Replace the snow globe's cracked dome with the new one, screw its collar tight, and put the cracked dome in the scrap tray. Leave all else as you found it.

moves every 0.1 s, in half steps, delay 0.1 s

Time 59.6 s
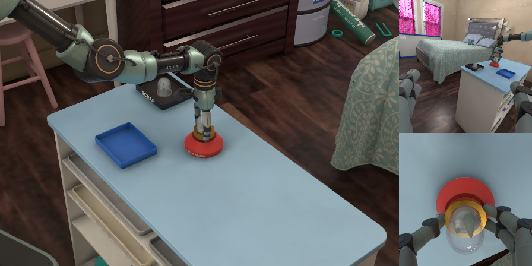C538 R505782620500600500494500600051t500465645i512533646m488532646e444700575 L311742730599507490490491401126t500575645i512426647m488426647e254703665

R498498498500614500500
R498500498500616500500
R498500498500618500500
R498500498500616500500
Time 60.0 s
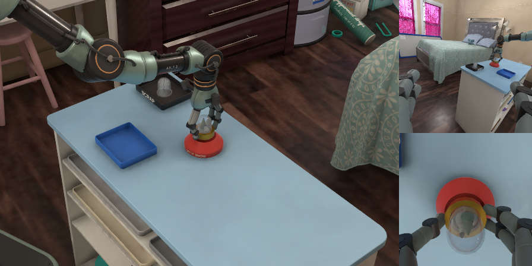C538 R505783620500600500577500564051t500465645i512533646m488532646e444700575 L311742730599507490490491401126t500575645i512426647m488426647e254703665

R498500498500614500500
R498500500500614500500
R498500500500614500500
R498500498500616500500
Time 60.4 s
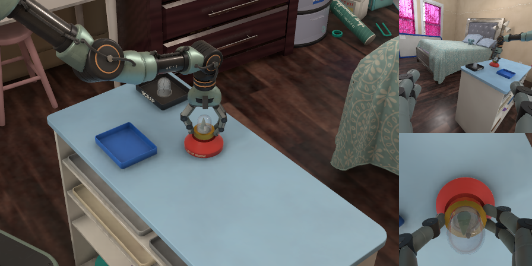C538 R505783620500600500600500496051t500465645i512533646m488532646e444700575 L311742730599507490490491401126t500575645i512426647m488426647e254703665

R498500498500616500500
R498500500500616500500
R498500500500616500500
R498500500502618500500
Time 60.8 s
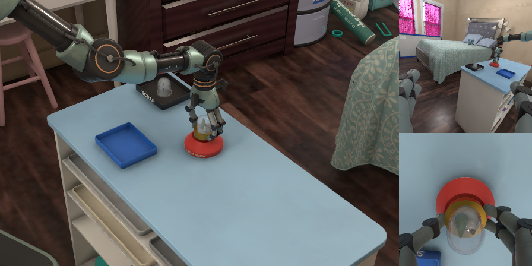C538 R505783620500600500564499423051t500465645i512533646m488532646e444700575 L311742730599507490490491401126t500575645i512426647m488426647e254703665

R498500500502616500500t500513497i500489498m500490498
R498500500502618500500t500504500i500497500m500497500
R498500500500606500500t500499500i500501500m500501500
R498500498500564500500t500498500i500502500m500502500
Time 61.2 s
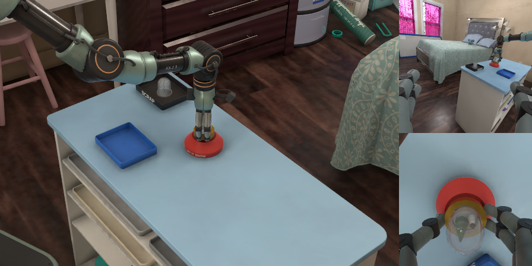C538 R505783620500600500478500402053t500464645i512534647m488534647e444700575 L311742730599507490490491401126t500575645i512426647m488426647e254703665

Rt500497500i500503500m500503500
Rt500496500i500505500m500505500
Rt500494500i500506500m500506500
Rt500496500
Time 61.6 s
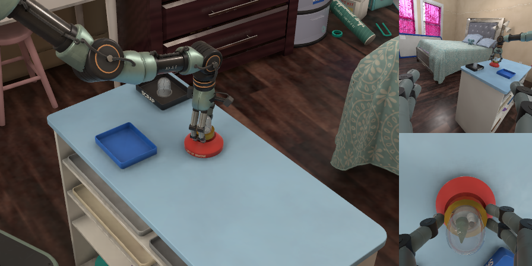C538 R505783620500600500468500405060t500460645i512538647m488537647e444700575 L311742730599507490490491401126t500575645i512426647m488426647e254703665

Rt500498500
R500498500500472500500
R500498500500426500500
R500498498500396500500
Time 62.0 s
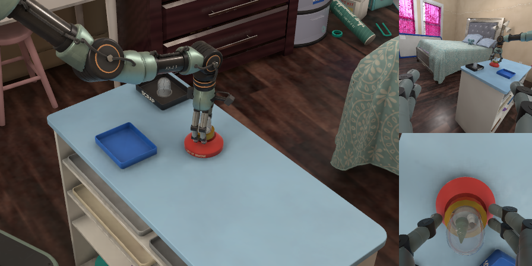C538 R505783620500600500491500400067t500457645i512541647m488541646e444700575 L311742730599507490490491401126t500575645i512426647m488426647e254703665

R500498496500384500500
R500498498500384500500
R498496498500384500500
R498496498500384500500
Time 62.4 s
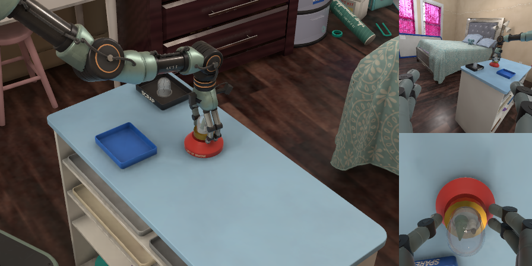C538 R505783620500600500560500420067t500457645i512541647m488541646e444700575 L311742730599507490490491401126t500575645i512426647m488426647e254703665

R498498498500386500500
R500498500500384500500
R500498500500384500500
R500498498500384500500
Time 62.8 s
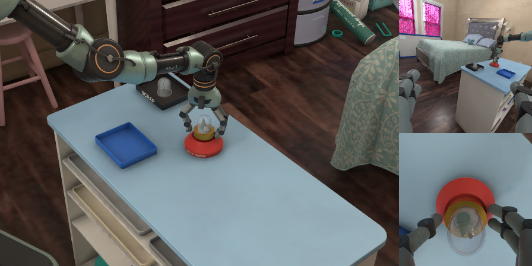C538 R505783620500600500600500491067t500457645i512541647m488541646e444700575 L311742730599507490490491401126t500575645i512426647m488426647e254703665

R498498498500386500500
R498498498500384500500
R498496498500382500500
R500496498500382500500
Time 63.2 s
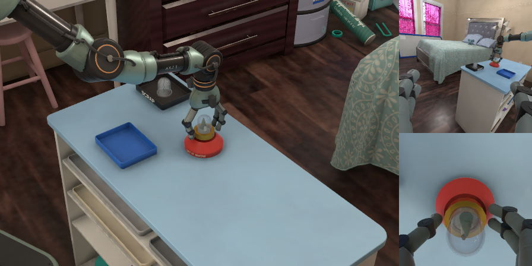C538 R505783620500600500573500568067t500457645i512541647m488541646e444700575 L311742730599507490490491401126t500575645i512426647m488426647e254703665

R500498498500386500500
R500498498500386500500
R498498498500384500500
R498498498500386500500
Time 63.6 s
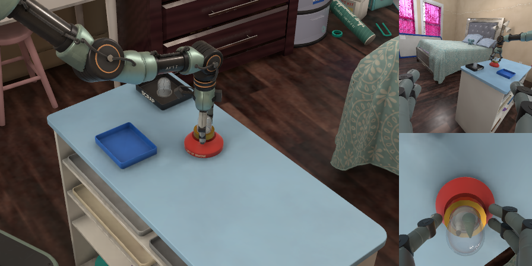C538 R505783620500600500489500599067t500457645i512541647m488541646e444700575 L311742730599507490490491401126t500575645i512426647m488426647e254703665

R498498498500382500500
R500496498500382500500
R500496498500384500500
R500498498500386500500
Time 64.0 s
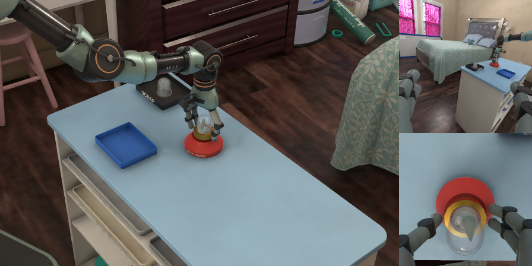C538 R505783620500600500425500566067t500457645i512541647m488541646e444700575 L311742730599507490490491401126t500575645i512426647m488426647e254703665

R498498500500384500500t500501500i500499500m500499500
R498498500500384500500t500509500i500491500m500495500
R498498498500384498500t500510500i500490500
R500498498500412498500t500505500i500495500m500495500
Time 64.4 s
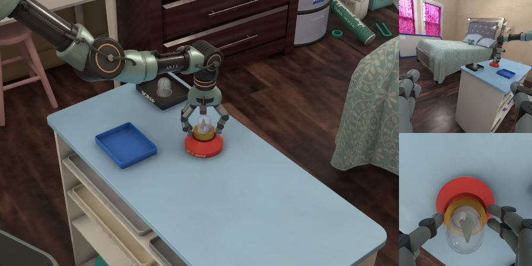C538 R505783620500600500401500488059t500462646i512537647m488539647e444700575 L311742730599507490490491401126t500575645i512426647m488426647e254703665

R500498498500460500500t500499500i500495500m500495500
Rt500499500i500500499m500495500
R498498498t500501500i500499500m500499500
Rt500511498i500493499m500495499
R500498498500528500500t500520496i500487498m500489498
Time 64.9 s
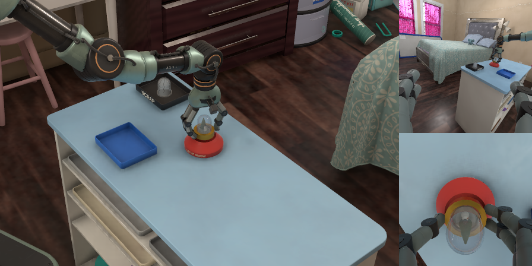C538 R505783620500600500408500461055t500463646i512534647m488535647e444700575 L311742730599507490490491401126t500575645i512426647m488426647e254703665

R498498498500572500500t500524493i500483496m500484496
R498498498500602500500t500522494i500483496
R498498498500612500500t500522494i500482496m500483497
R498498498500616500500m500484497
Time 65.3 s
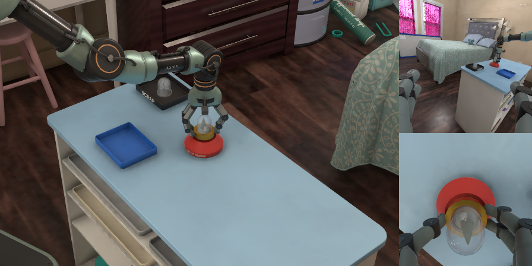C538 R505783620500600500400500503051t500466645i512533646m488534646e444700575 L311742730599507490490491401126t500575645i512426647m488426647e254703665

R498500500500614500500t500521494i500483496
R498500500500616500500t500520495i500484497m500485497
R498500500500616500500
R498500500500616498500
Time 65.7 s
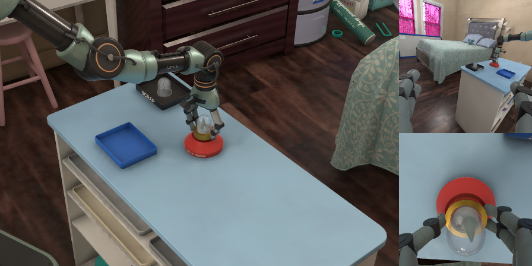C538 R505783620500600500443500582051t500466645i512533646m488534646e444700576 L311742730599507490490491401126t500575645i512426647m488426647e254703665

R498500500500614498500
R498500500502612500500
R498500500502616500500
R500502500500614500500
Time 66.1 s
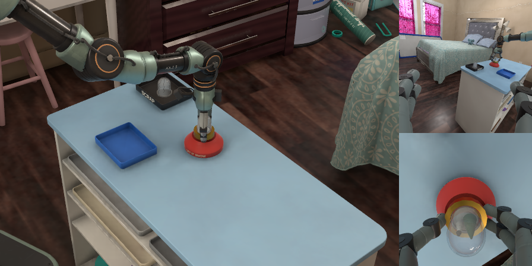C538 R505783620500600500512500599051t500466645i512533646m488534646e444700575 L311742730599507490490491401126t500575645i512426647m488426647e254703665

R500502500500616500500
R500502500500614500500
R500502500500616500500
R500502500500614500500
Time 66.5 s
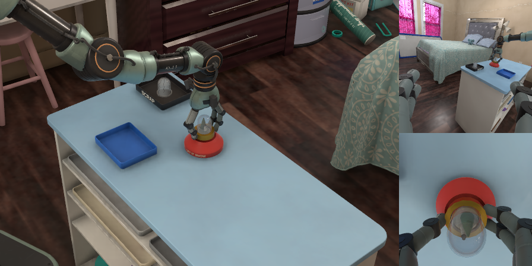C538 R505783620500600500587500549051t500466645i512533646m488533646e444700576 L311742730599507490490491401126t500575645i512426647m488426647e254703665

R500502498500612500500
R500502498500616500500
R500504498500614500500
R500504498500616500500
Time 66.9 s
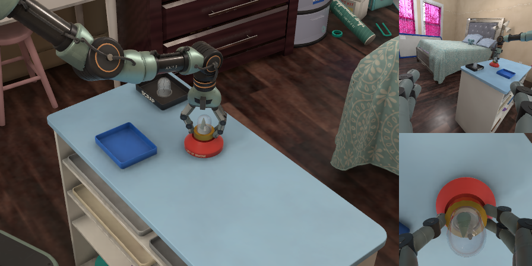C538 R505783620500600500595500470051t500466645i512533646m488534646e444700576 L311742730599507490490491401126t500575645i512426647m488426647e254703665

R500504498500616500500
R500504498500616500500
R500504498500614500500
R500504498500606500500t500519495i500485497m500486497
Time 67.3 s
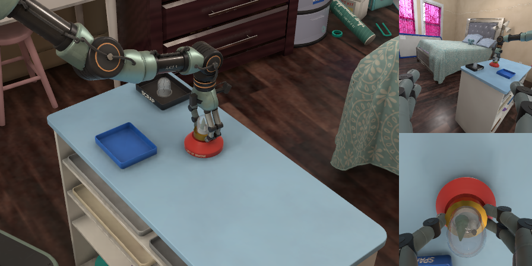C538 R505783620500600500550500414051t500466645i512533646m488534646e444700576 L311742730599507490490491401126t500575645i512426647m488426647e254703665

R500506498500596500500
R500506498500578500500
R498504496500564500500
R498504496500546500500
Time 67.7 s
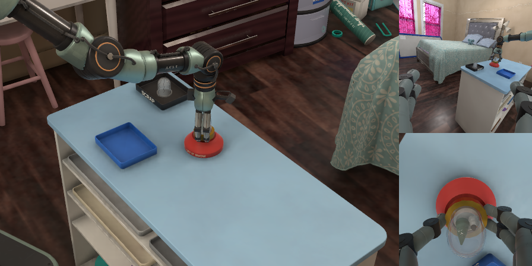C538 R505784620500600500479500402051t500466645i512533646m488534646e444700576 L311742730599507490490491401126t500575645i512426647m488426647e254703665

R498504496500532500500
R498504498500518500500
hold
hold
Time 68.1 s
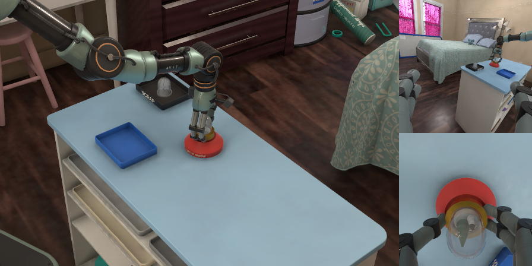C538 R506784620500600500462500408050t500466645i512533646m488534646e444700576 L311742730599507490490491401126t500575645i512426647m488426647e254703665

hold
R496500498502498502500t500513497i500489498m500490498
R496498498502492500500t500504500i500497500m500497500
R498496498t500499500i500501500m500501500
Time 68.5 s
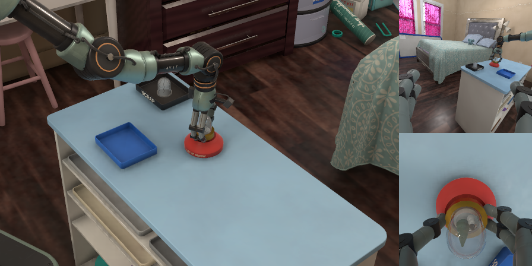C538 R505784620500600500463500407051t500466645i512533646m488534646e444700576 L311742730599507490490491401126t500575645i512426647m488426647e254703665

R498492498500498500500t500498500i500502500m500502500
R498484498t500497500i500503500m500503500
R498470498t500496500i500504500m500505500
R498452496t500488500i500514500m500512500
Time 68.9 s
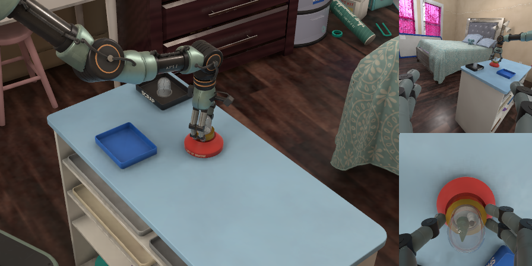C538 R505781620500600500465500406058t500462645i512537646m488537646e444700574 L311742730599507490490491401126t500575645i512426647m488426647e254703665

R498436496t500485500i500515500m500514500
R494426496500498498500
R486424495500494494500t500494500m500506500
R469438492499488488500
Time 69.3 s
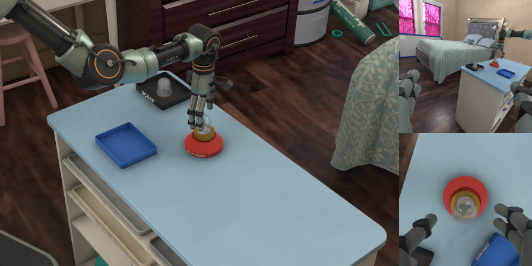C538 R504766620503600500467501406085t500448645i512551647m488550646e445700565 L311742730599507490490491401126t500575645i512426647m488426647e254703665

R455452491499482482500
R441464490501476478500
R437470488500474476500
R435474486500474474500
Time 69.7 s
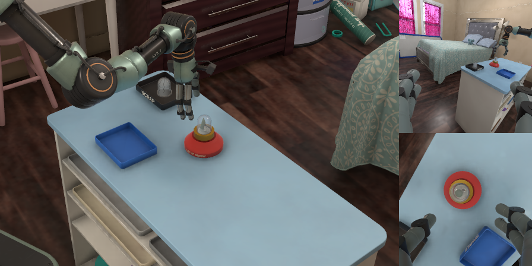C538 R493758618518598501482505402086t500448646i512551647m488551646e441701549 L311742730599507490490491401126t500575645i512426647m488426647e254703665

R435474486500474472500
R439476488498476476500
R447478490499478478500
R459484493499484484500
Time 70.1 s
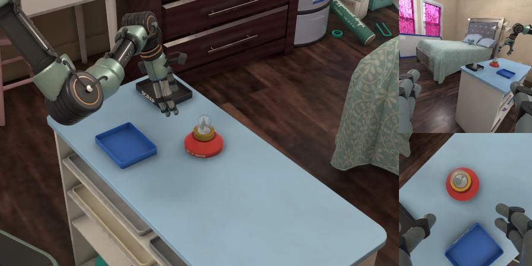C538 R481753616536593505501506400086t500448646i512551647m488551646e435702537 L311742730599507490490491401126t500575645i512426647m488426647e254703665

R474488494499490490500
R488494497500494496500
hold
hold
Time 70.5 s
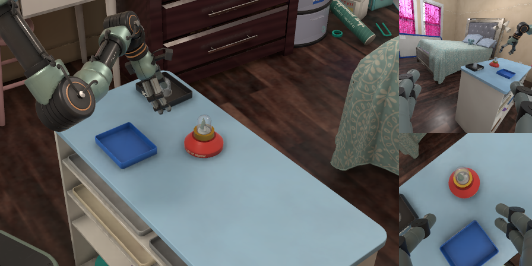C538 R478752615540591507506505400086t500448646i512551647m488551646e433702534 L311742730599507490490491401126t500575645i512426647m488426647e254703665

hold
hold
hold
hold
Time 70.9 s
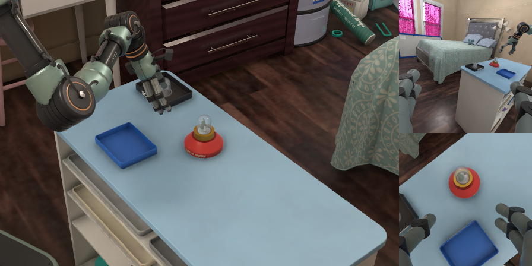C538 R478752615540591507506505400086t500448646i512551647m488551646e433702534 L311742730599507490490491401126t500575645i512426647m488426647e254703665

hold
hold
hold
hold
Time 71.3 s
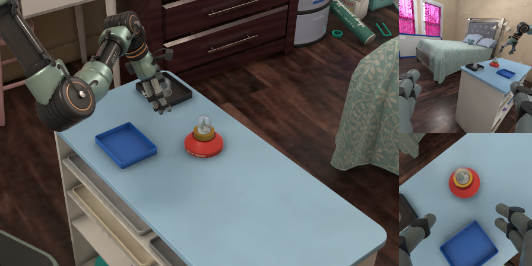C538 R478752615540591507506505400086t500448646i512551647m488551646e433702534 L311742730599507490490491401126t500575645i512426647m488426647e254703665

done
